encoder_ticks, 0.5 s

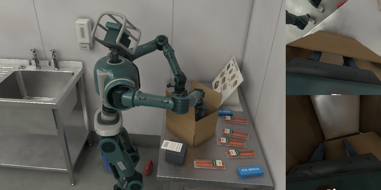R joints 93 29 -110 89 -90 72 -59, 500 -130 141, 4 -3 -100, 87 50 2, 60. L joints 108 15 -127 100 105 -58 15, 421 56 148, -2 2 -100, 86 51 -1, 60. Torso joints 460. Base. Camera 51 -1460 1174, 8 85 -52, 99 -10 -2
3104,2374,800,3063,1025,2867,1372,60,3275,2215,607,3186,3246,1388,2220,60,460,0,0,2048

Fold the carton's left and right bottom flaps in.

3177,2379,887,3044,1157,2960,1328,60,3395,2292,712,3214,3335,1326,2132,60,459,0,0,2048
